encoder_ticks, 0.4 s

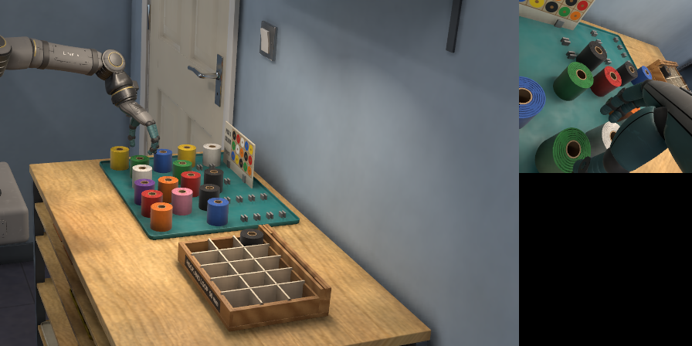R joints -77 71 -70 74 27 68 82, 507 233 90, 0 -1 -100, 49 -87 1, 58, tips 13 4 104, 18 74 105, 3 74 105. Torso joints 572. Base. Camera -74 -1741 803, 39 85 -35, 92 -39 7
1170,2850,1251,2886,2358,2824,2976,58,13,4,104,18,74,105,3,74,105,572,0,0,2048

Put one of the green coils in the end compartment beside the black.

1173,2866,1262,2863,2364,2831,2996,58,13,4,104,18,74,105,3,74,105,572,0,0,2048
